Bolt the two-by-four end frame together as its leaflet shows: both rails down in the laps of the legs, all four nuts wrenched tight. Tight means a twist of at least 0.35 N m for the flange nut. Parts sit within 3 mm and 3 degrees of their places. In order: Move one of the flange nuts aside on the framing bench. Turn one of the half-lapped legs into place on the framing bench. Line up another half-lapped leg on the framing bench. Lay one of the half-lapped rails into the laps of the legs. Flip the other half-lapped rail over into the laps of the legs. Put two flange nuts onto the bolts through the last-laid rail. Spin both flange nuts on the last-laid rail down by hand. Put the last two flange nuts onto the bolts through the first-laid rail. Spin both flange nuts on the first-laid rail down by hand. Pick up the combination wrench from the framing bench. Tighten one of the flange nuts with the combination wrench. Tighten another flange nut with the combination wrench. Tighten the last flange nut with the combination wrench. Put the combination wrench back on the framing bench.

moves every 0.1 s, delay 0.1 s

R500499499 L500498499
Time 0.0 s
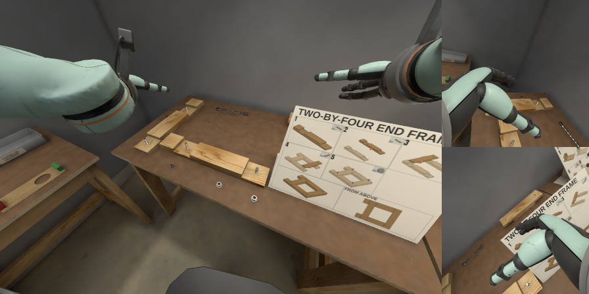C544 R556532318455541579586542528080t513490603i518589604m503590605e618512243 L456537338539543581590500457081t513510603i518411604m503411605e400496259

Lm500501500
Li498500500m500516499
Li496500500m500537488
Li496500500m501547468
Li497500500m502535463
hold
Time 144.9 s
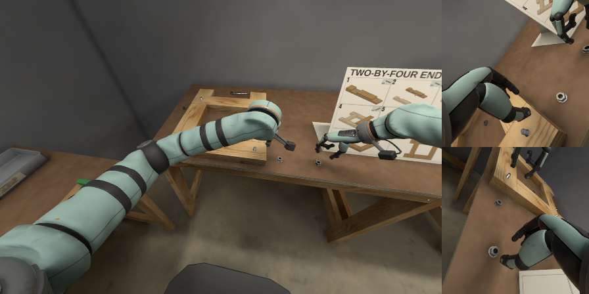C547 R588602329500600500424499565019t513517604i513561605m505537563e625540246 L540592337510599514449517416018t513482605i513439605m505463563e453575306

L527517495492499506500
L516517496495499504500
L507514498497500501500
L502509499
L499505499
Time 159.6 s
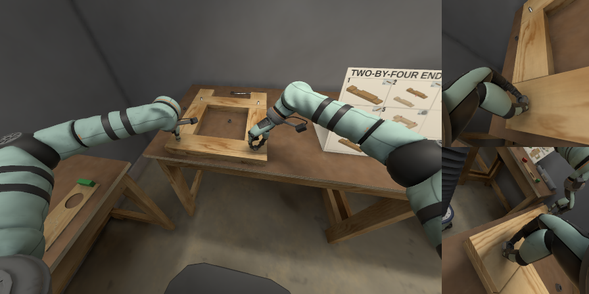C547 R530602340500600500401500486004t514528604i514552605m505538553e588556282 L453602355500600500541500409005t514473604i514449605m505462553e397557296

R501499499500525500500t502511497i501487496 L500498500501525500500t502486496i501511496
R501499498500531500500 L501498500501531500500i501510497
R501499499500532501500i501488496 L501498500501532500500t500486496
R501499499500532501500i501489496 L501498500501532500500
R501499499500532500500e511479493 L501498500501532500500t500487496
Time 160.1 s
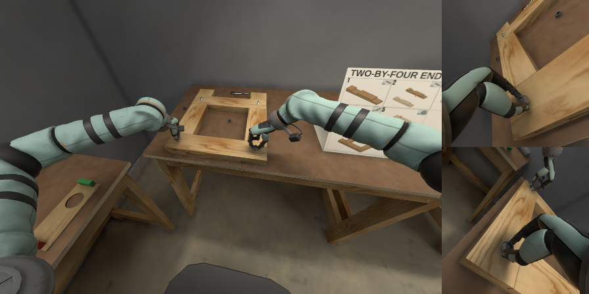C547 R530602340500600500406500535005t514527604i514551605m505538553e597553278 L453602355500600500493500400005t515473605i513449605m505462553e391558290

R500499499501531500500 L501498500500532500500t499487496
R500498499501531501500t501511497i501490497 L500498500500532499500
R500498499500531501500 L501498500501532499500
R500499499500531500500 L501498500501531500500
R500499499500532500500 L500498500500531500500
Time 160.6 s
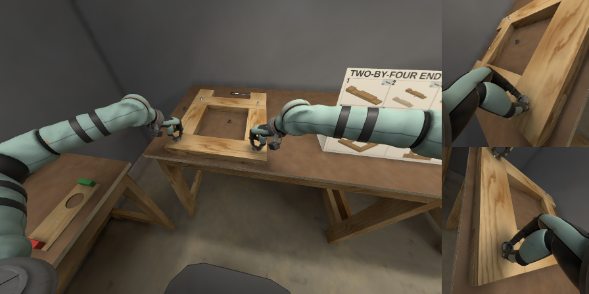C547 R530602340500600500443500582006t514526605i513551605m505538553e600541276 L453602356499600500437500422005t515473605i513449605m505462553e386558286

R500499499500532501500 L501498500500532500500
R500499499500532500500 L501498500500532500500
R500498499500532500500 L501498499500531500500
R500499499500532500500 L501498499500531500500
R500499499500531500500 L501499499500532500500
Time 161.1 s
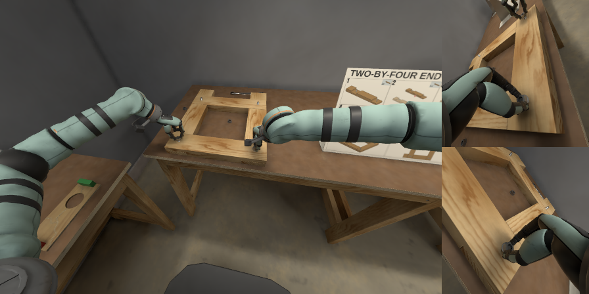C547 R530602340499600501500499600006t513526605i513550605m505538553e594536279 L453602356500600500404500472005t515473605i513448605m505462553e390562289

R500498500500531499500 L501498499500532500500
R500499500500530499500e470491510 L501498499500529500500t498488496
R500498499500519499500 L501499499500518500500
R500498499t504513496i501492497
L501498499
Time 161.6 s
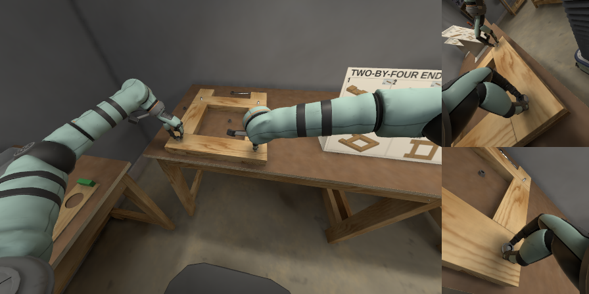C547 R531602340500600501544499590006t512525605i513550605m505538553e582531283 L454602355501600500402501518005t515472605i513448605m505462553e400564296

hold
Rt503509498i501494498 L501498499500501500500
Rt501503499i500498499
Rt500499500i500501500
Rt500499500i500501500 Lt497489496
Rt500498500i500502500
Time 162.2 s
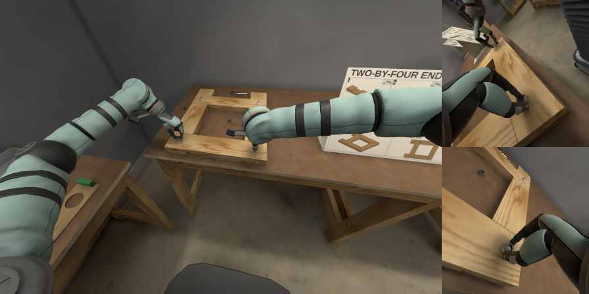C547 R531602340500600501544499590008t512524605i513551605m505538553e581531283 L454602355501600500402500518005t515473605i513448605m505462553e400564297

Rt500498500i500502500
Rt501495500i500506500m500500501
Rt501494500i500508501m500500502
Rm500498506
Ri500504500m500498506
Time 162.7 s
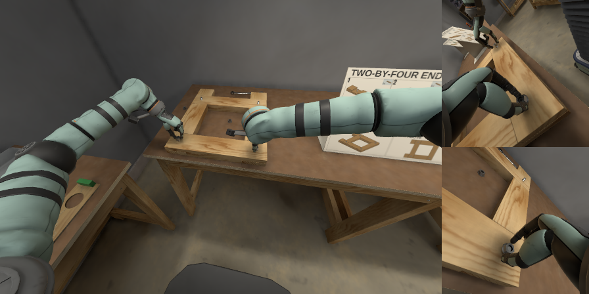C547 R530602340500600501544499590016t512519605i513557605m505538553e581531283 L454602355501600500402500518005t514473604i513448605m505462553e400564297

Rm500499506
Rm500501504
Rm500501503
hold
Rt501501500
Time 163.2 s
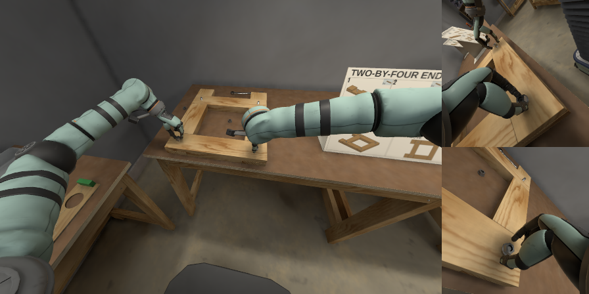C547 R531602340500600501544499590020t512517605i513561605m505537562e581531283 L454602355501600500402500518005t514473604i513448605m505462553e400564297

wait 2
R500499499e504511501
Re510528502
Re513540501
R501499499500500501500e511545500
Re507547499
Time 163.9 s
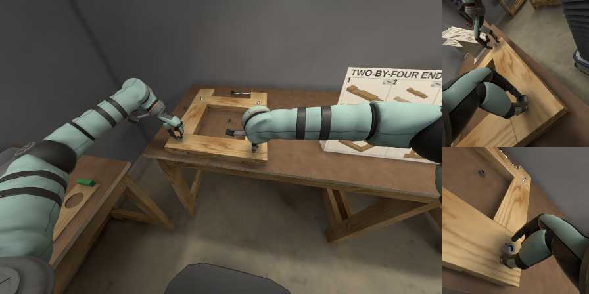C547 R530602340500600501544499590019t513517605i513561605m505537562e585541283 L454602355501600500402500518005t514473604i513448605m505462553e401564297

Re502549497
Re497549496
Re492549494
R502500499e491538495
Re494518497
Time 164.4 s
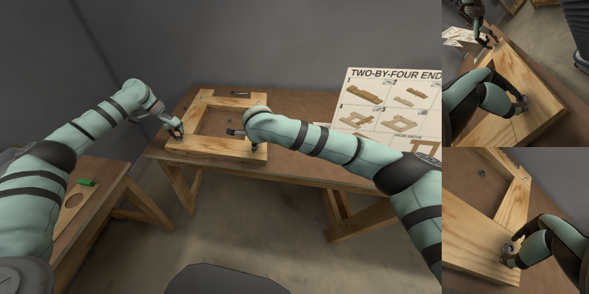C547 R530602340499600500544500590019t513517605i513561605m505537562e585566281 L454602355501600500402500518005t513473604i513448605m505462553e400564297

hold
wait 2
Rt500502500 Lt498493498i501507498
Rt500506499i500496500m500500499 Lt500499500i500501500
Rt500502500i500499500m499500500 Lt500501500i500499500
Rt500503500i500498500 Lt500501500i500498500
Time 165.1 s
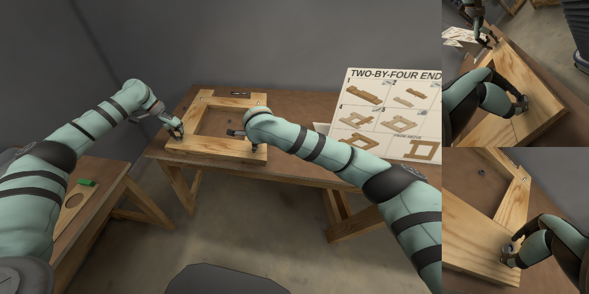C547 R530602340500600500544500590017t513519605i513560605m505537562e584571281 L454602355501600500402500518006t513473605i513448606m505462553e401564297

Rt500499500m500500501 Lt500502500i500498500
Lt500502500i500497500
Lt500505500i500496500m500500502
Lt499504500m500501505
Lm500500505
Lm500501503
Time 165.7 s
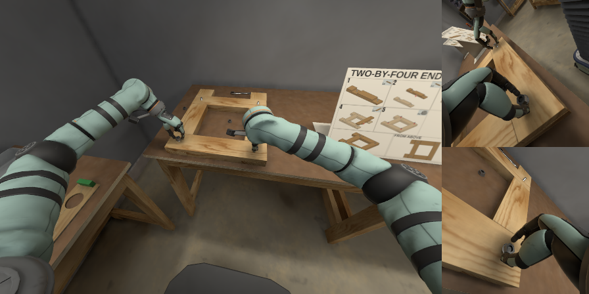C547 R530602340500600500544500590015t513520604i513559605m505537563e584571281 L454602355501600500402500519013t513479605i513442606m505462555e400564297

Lm500500502
Lm500500502
R501498498500491500500 L500498499500491501500
R500497498500472500500 L500497499500471501500m500500502
R501496498500458500500 L501496499500457500500m500500502
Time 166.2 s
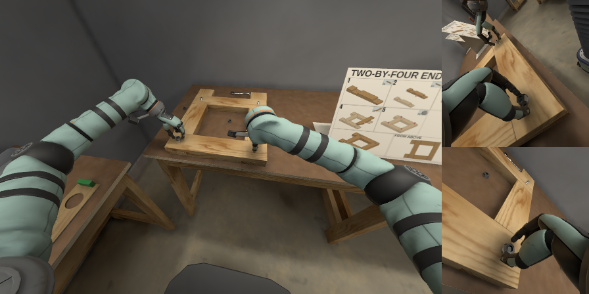C547 R530602340500600500533500594015t513520604i513559605m505537563e585571280 L453602355499600500400499506015t513479605i513442606m505463559e399564296

R501496498500454500500 L501496498501454499500
R501498499500453500500 L500497498501453499500m500500502
R501499500500452501500 L500498499500453499500
R501499500500452501500 L501499499500453499500
R501499500501453501500 L501499499500454499500
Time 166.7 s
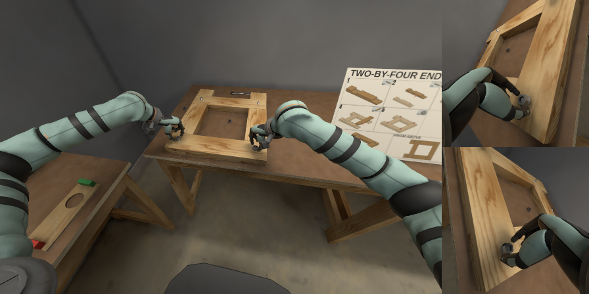C547 R530602340501600500448501585015t513520604i513559605m505537563e596574274 L453602356499600499433499426014t513479605i513442606m505463562e387558286

R500499499500453501500 L501498499500453500500
R500498499500453501500 L501498498500453500500
R500498499500453501500 L500498498501453500500
R501500498500453500500 L500500499500452500500
R500500498501462500500 L501500499500462501500
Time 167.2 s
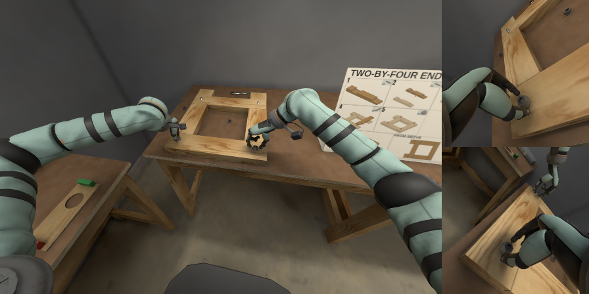C547 R530602340500600500401500511015t513520604i513559605m505537563e591573277 L453602355501600500517500401014t513479605i513442606m505463562e391555291

R499499499501481500500 L502499498500481502500
L501498498
hold
R501498498500500500500
hold
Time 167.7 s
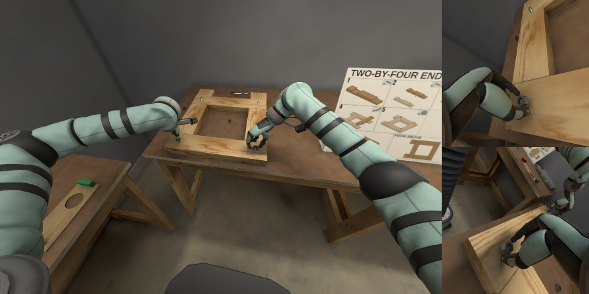C547 R530602340499600501401500485015t513520604i513559605m505537563e583570281 L453602355500600500542500409014t513479605i513442606m505463562e397555296

hold
hold
Rt500502500i500499500 Lt500497500i500503500
Rt500505500i500496500 Lt500494500i500506500
Li500506500
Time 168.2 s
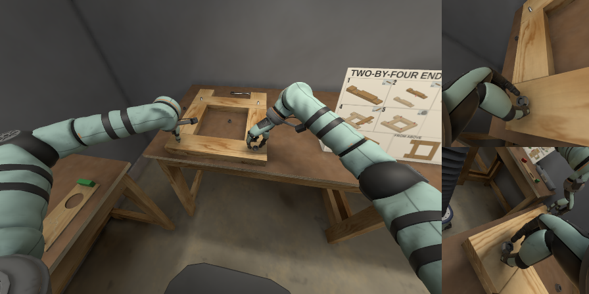C547 R530602340499600500401499485015t513520604i513558605m505537563e583570281 L453602355500600500541500409014t513479605i513442606m505463562e397556296

R501499498t500504500i500496500 Lt500499500i500506500
Rt500504500i500496500 Lt500501500i501507500
Rt500504500i500496500 Li501507500
Rt500499500i500495500 Lt500495499i500504499
Rt500502499i500498499 Lt501490497i501506497m500500499
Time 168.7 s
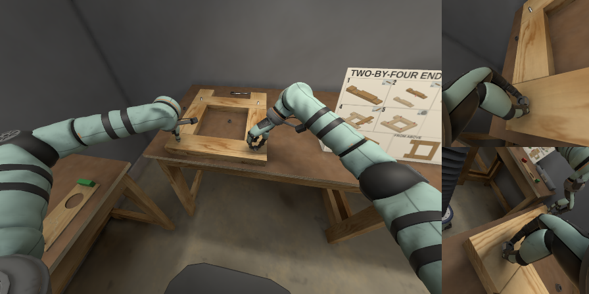C547 R530602340499600500401499485006t513526605i513553606m505537563e583570281 L453602356500600500541500409008t513478605i513450607m505463562e397556296

Rt500507498i501495498m500500499 Lt501485496i502510495m500500497
Rt500512497i501491497m500500497 Li502511495
R500498499500502500500t501512497i502490497 L501498499501502500500m500500497
R500498499500514500500i501490497m500500497 L501498499500513500500m500500497
R501499499500528500500m500500497 L500498499500527500500
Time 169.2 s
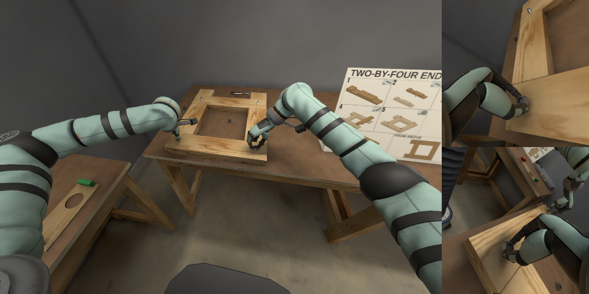C547 R530602340500600500401500490005t513526604i514551605m505537560e584570281 L453602355500600500537501407006t513475604i513450605m505463559e397556296

R501499499500534500500e521512487 L500498499501534500500
R501498499500536500500t501512496m500500497 L501498499501535500500m500500497
R501499499500536501500 L501498499500535499500
R500499499500536501500 L500498500500535499500
R500498499500536501500m500500498 L500498500501535500500i502512496m500500498
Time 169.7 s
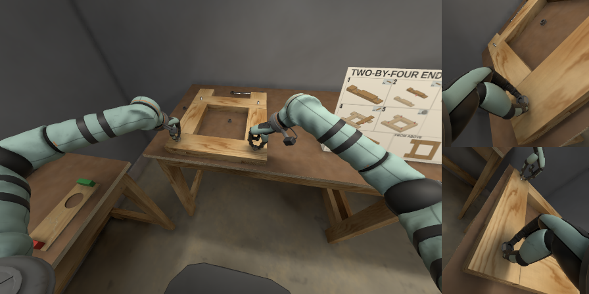C547 R530602340500600500415500553005t512526604i513551605m505537556e595574274 L453602355500600500475500403005t513474604i513450605m506463555e388556288

R501498499500536500500e504500497 L500498499501535500500
R501499499500536500500 L501498500500535500500
R500499499500536501500t503512497m500501498 L501498500500535500500
R500498499500536501500 L501498499500535499500
R500499499500536500500 L501498499500535500500
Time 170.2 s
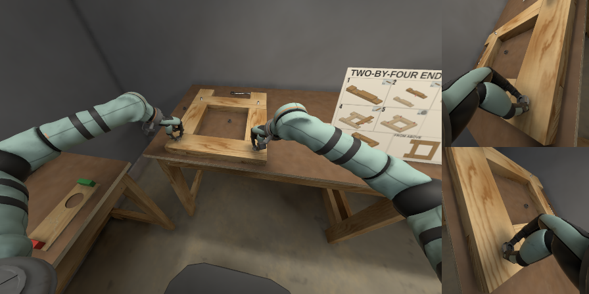C547 R530602340500600500463500593005t512526604i513551605m505537554e597573274 L453602356499600501424500435006t514475605i513450605m506463554e387557287

R500499499500536500500 L500498499500535500500
R500499499500536500500 L501498499500535500500
R500499499500536499500 L501499499500535500500
R500499499499534499500 L501498499499533500500
R500499500499522500500 L501498499499522501500t498489497m500499499
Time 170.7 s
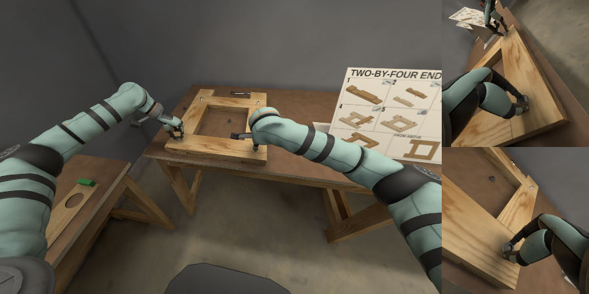C547 R530602340499600501536499593006t512526605i513551605m505538553e588570280 L454602356501600501400501503005t515474604i513450605m506463553e395563294

R500498500500508500500 L501498499500508501500
R500498499
hold
Rt504510497i501494498 Lt498491498i502510497
Rt501504499i500498499 Lt499497499i500504499
